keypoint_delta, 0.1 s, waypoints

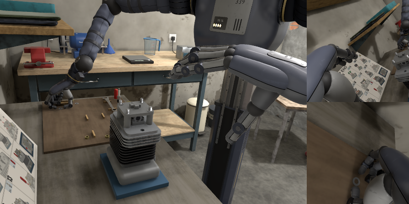R -367 421 914, 0 100 0, -96 0 -29, 14, tips 18 26 107, 18 67 107, 7 44 74, -10 40 66, -21 39 59. L 90 120 319, -51 76 40, 60 65 -47, 96, tips 15 12 123, 21 -106 124, 4 -107 125, -13 -107 121, -28 -103 103. Base. Camera 1286, 3 36 93, 100 -7 0

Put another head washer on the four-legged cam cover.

R500500500495501499506501501t500505500i500496501m500500500r500500500l500500500 L500500500501501500500502500t500499501i500500500m500501500l500498500 B500500500
